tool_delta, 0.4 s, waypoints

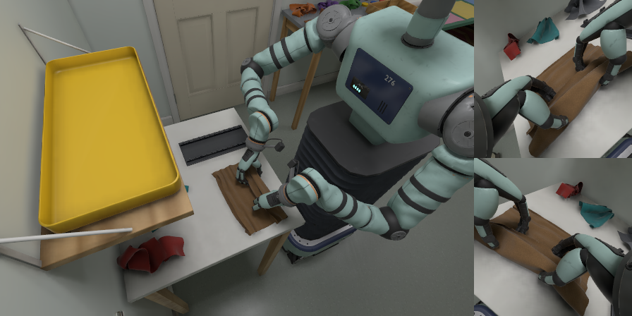R 74 689 423, 33 92 -19, -86 21 -47, 34, tips 13 16 104, 18 62 105, 4 65 105. L 115 688 340, 10 93 36, 93 -21 29, 41, tips 13 -13 105, 18 -67 105, 4 -66 105. Base. Camera 709, 2 80 59, 100 -3 0

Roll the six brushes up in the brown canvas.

R500500501500500500485t500504500i500497499m500499500 L501502502513503501514t500507500i500494500m500493500
